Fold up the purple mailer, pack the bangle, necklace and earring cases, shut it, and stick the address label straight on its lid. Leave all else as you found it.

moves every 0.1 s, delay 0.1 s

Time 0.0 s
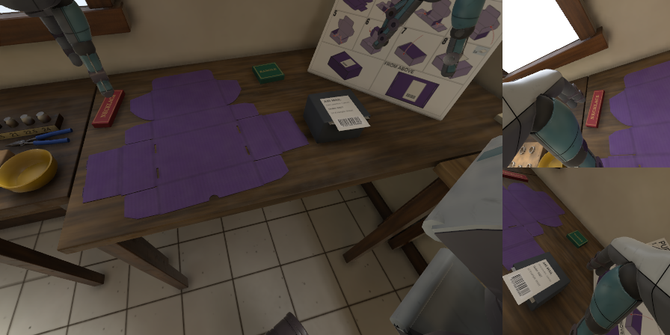C554 R581558360500600499438501578119t521486652i530630654m506630655e668502251 L424559347500600499562500422119t522514652i530370654m506370654e366527241 E461554

hold
R500499500 L500498500
R500495500e499490499 L500495500e502507502
R500490500e498481498 L500489500e503510504
R500485499e499475498 L500485500e504507504
R500481499e500474499 L500481499e505500503
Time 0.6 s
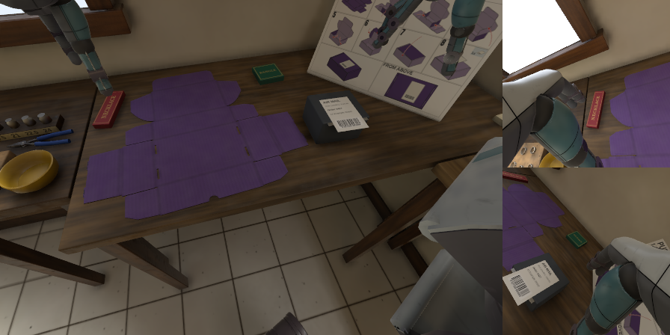C554 R581557360500600499438501578119t521486652i530630654m506630655e667498251 L423558347500600499562500422119t522514652i530370654m506370654e366532243 E461554

R501476500e501473499 L501476500e506495503
R501474500e500473499 L501473500e506493504
R500476500e500476499 L500475500e506492503
R500479500e501479500 L499478500e505491502
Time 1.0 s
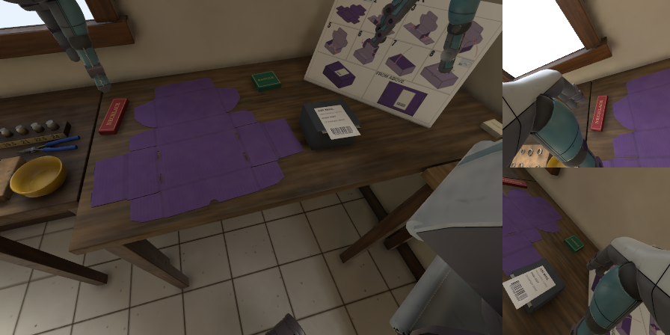C554 R580556361500600499438501578119t521486652i530630654m506630655e666496252 L422556349500600500562500422119t522514652i530370654m506370654e367537246 E461554

R499479500e502480500 L500480500501500501500e504490501
R500479501501500501500e502480500 L500479500e504488501
R500479500e502478500 L501479500e504487500
R501478500e502477501 L500477500e505484501
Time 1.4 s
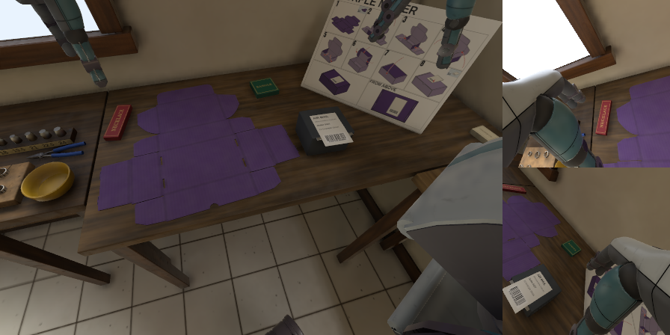C554 R578556363500600500438500578119t521486652i530630654m506630655e665497254 L421556350499600500562501422119t522514652i530370654m506370654e368541247 E461554

R500475500e501475502 L500475500e505483501
R500476500e502476502 L499475500e505483500
R499476500e502477502 L500476500e505483500
R500476500e502477502 L500476500e505482500
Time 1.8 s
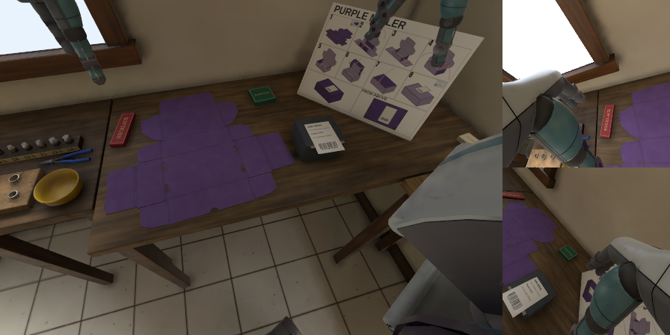C554 R577556365499600500438499578119t521486652i530630654m506630655e665497256 L419556352499600500562501422119t522514652i530370654m506370654e368544249 E461554

R500476500e502477502 L500476500e505482500
R500477499e503477501 L500475500e505482500
R500478499e503478502 L501477500e505482499
R500476500e503478501 L501476500e506481498
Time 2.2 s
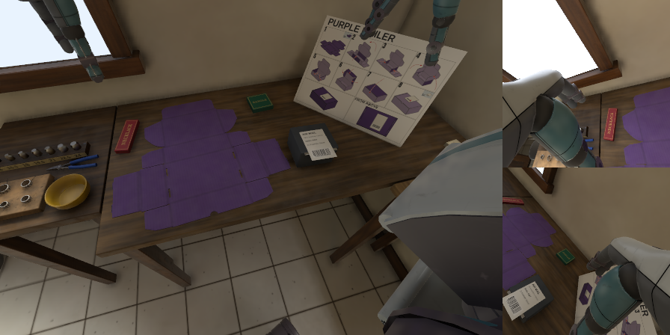C554 R575556367499600500438499578119t521486652i530630654m506630655e664498259 L417556355499600500562501422119t522514652i530370654m506370654e369547252 E461554

R500478500e504479502 L500478500e505482497
R500477500e504478502 L500477500e506481497
R500478500e505478502 L500477500e506481496
R501476500e505478502 L500476500e507480496
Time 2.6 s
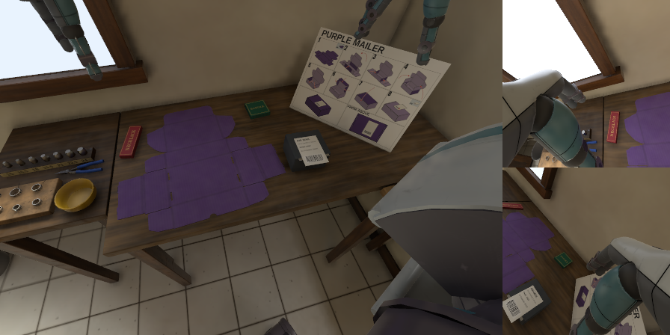C554 R573557370499600500438499578119t521486652i530630654m506630655e663499263 L415557358499600500562501422119t522514652i530370654m506370654e369549254 E461554

R501478500e505478502 L500478499e507481495
R500478500e505479503 L501479499e508482495
R499480500e506480504 L500480500e509483495
R500481500e507480504 L500480501e510483494
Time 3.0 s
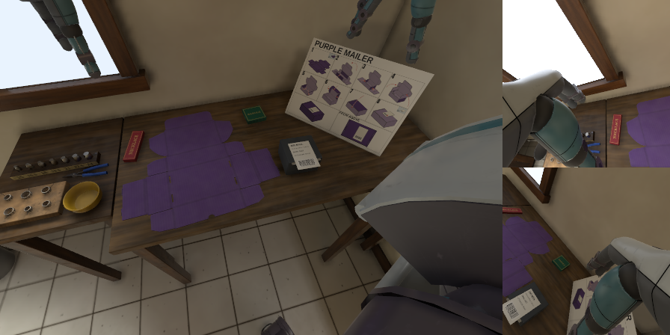C554 R569559374499600500438499578119t521486652i530630654m506630655e662501269 L412558362499600500562501422119t522514652i530370654m506370654e368552256 E461554

R500482500e507479505 L500481501e512484493
R500483500e508480507 L500485500e513486491
R500487501e507482508 L500491500e513488490
R499493501e504486507 Le511497493
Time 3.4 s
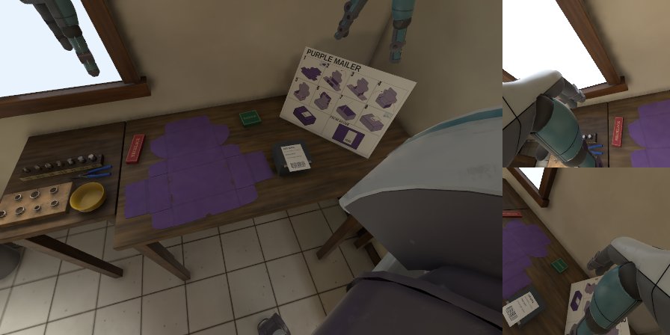C554 R564563381499600500438499578119t521486652i530630654m506630655e659504278 L407562368499600500562501422119t522514652i530370654m506370654e368557260 E461554

R499500501499500499500e500491506 L499504501499500499500e509508499
Re498496503 L499506501e505511502
hold
hold
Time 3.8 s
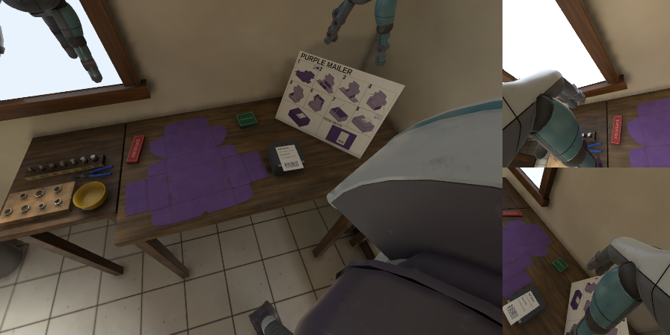C554 R562566384500600499438501578119t521486652i530630654m506630655e657505282 L404568371500600499562499422119t522514652i530370654m506370654e368563262 E461554

hold
L501497499
B499501498
B497505489
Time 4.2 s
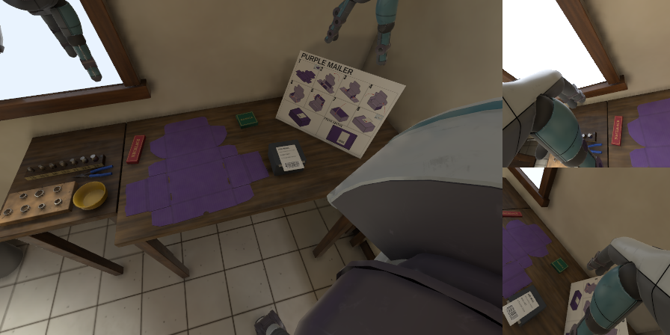C554 R562566384500600499438501578119t521486652i530630654m506630655e657505282 L404567372500600499562499422119t522514652i530370654m506370654e368563262 E461554

B493511474
B489519457
B485526443
B482532432
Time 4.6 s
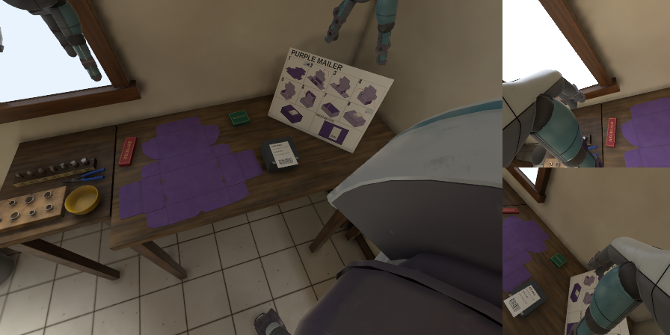C554 R562566384500600499438501578119t521486652i530630654m506630655e658505276 L404567371500600499562499422119t522514652i530370654m506370654e369563262 E461554

B480534426
B480535425
R498500501 B481533429
B484530436
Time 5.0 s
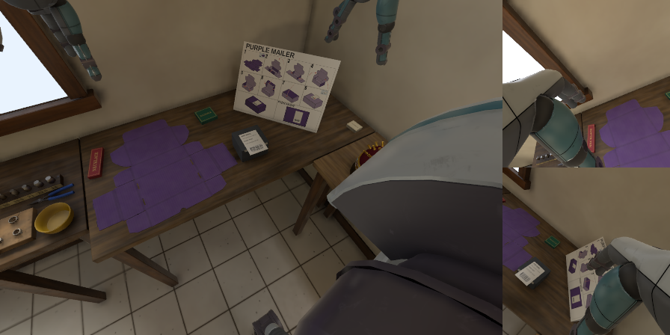C554 R562566384500600499438500578119t521486652i530630654m506630655e658505277 L404566372500600499562500422119t522514652i530370654m506370654e368563264 E461554

B487524447
B490517461
B494509478
hold
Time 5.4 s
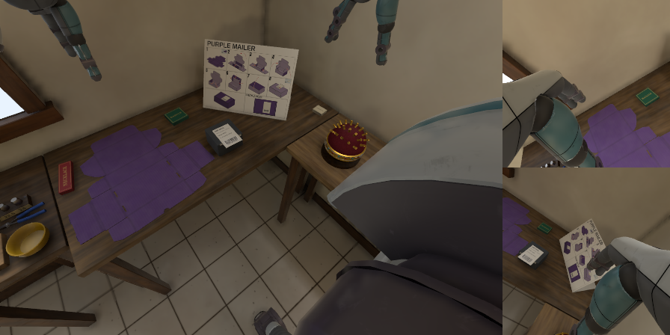C554 R562565384500600500438500578119t521486652i530630654m506630655e658505282 L404566372500600499562500422119t522514652i530370654m506370654e369563263 E461554

hold
hold
hold
hold
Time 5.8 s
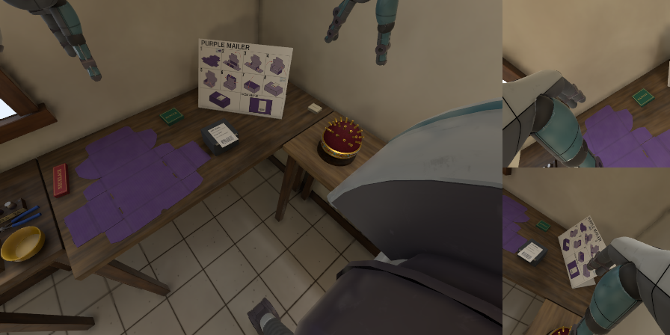C554 R562566384500600499438501578119t521486652i530630654m506630655e657505282 L404567371500600499562499422119t522514652i530370654m506370654e368563261 E461554

hold
hold
hold
hold
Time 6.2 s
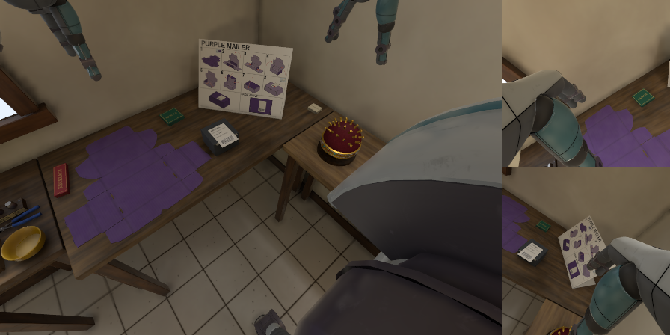C554 R562565384500600499438500578119t521486652i530630654m506630655e657505283 L404566372500600500562500422119t522514652i530370654m506370654e368563263 E461554

hold
E502500
E518497
E548493
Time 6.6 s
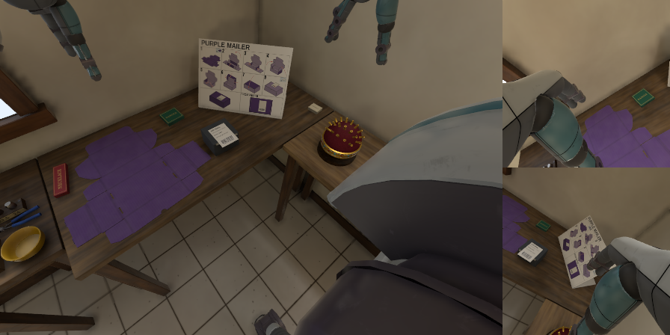C554 R562566384500600499438501578119t521486652i530630654m506630655e657505282 L405566372500600499562500422119t522514652i530370654m506370654e369563262 E462554

E583488
E610485
E621483
L500500500 E611485
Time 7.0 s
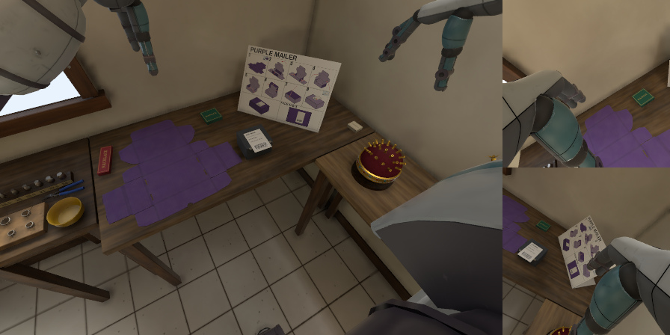C552 R607567356500600499466501594119t521486652i530630654m506630655e665506229 L454567394500600499534500406119t522514652i530370654m506370654e385564301 E480552

E582488
hold
hold
hold
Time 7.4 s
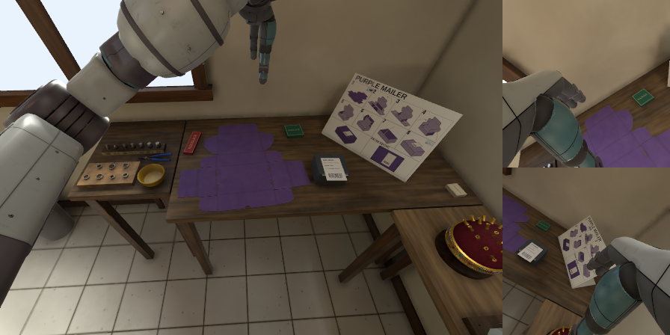C549 R643567312499600499499501600119t521486652i530630654m506630655e656507173 L510568399500600500501500400119t522514652i530370654m506370654e415565334 E499549

hold
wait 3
L500500500m500501500
Li498500500m500518500
Li495500500m501557481
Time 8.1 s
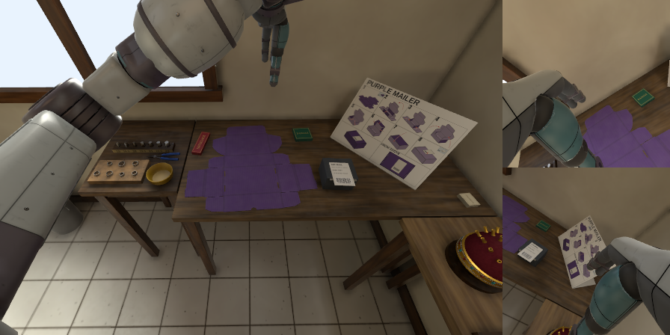C549 R644568310499600499500501600119t521486652i530630654m506630655e655507171 L513568399500600500500500400119t522514652i530370654m506371654e417565335 E500549

Li493500499m502567457
Li494500499m502553443
Lm502522457
hold
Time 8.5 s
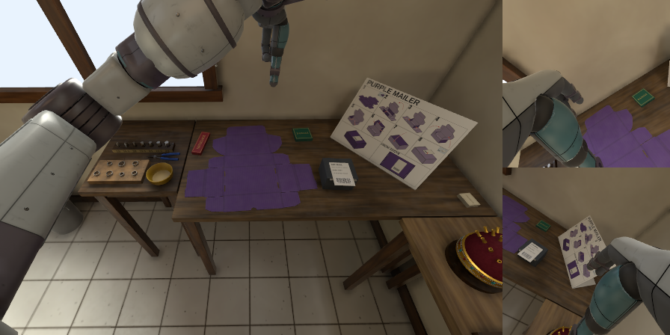C549 R644568310499600499500501600119t521486652i530630654m506630655e655507171 L513568399500600500500500400087t522514652i523371653m508443606e417565335 E500549

Lm500501493
hold
hold
hold
R491510509 L492512501t500499500i499507502
